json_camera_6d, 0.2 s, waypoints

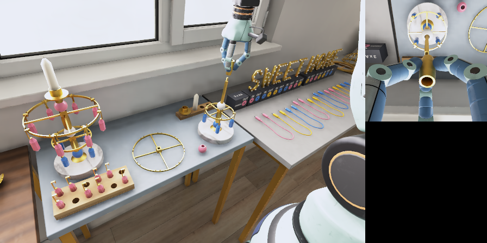R 162 -188 695, -6 78 63, -100 -2 -8, 16, tips 0 -14 147, 15 10 146, -13 7 147. Base. Camera 574, 7 -78 -62
{"arm": {"position": [0.162, -0.188, 0.695], "rotation": [0.051, 0.631, -0.774, -0.997, -0.015, -0.079], "gripper": 0.016, "thumb": [0.000, -0.014, 0.147], "index": [0.015, 0.010, 0.146], "middle": [-0.013, 0.007, 0.147]}, "base": [0.000, 0.000, 0.000]}

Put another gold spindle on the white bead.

{"arm": {"position": [0.162, -0.174, 0.707], "rotation": [0.051, 0.631, -0.774, -0.997, -0.016, -0.079], "gripper": 0.001, "thumb": [0.000, -0.006, 0.144], "index": [0.007, 0.004, 0.142], "middle": [-0.007, 0.001, 0.143]}, "base": [0.000, 0.000, 0.000]}
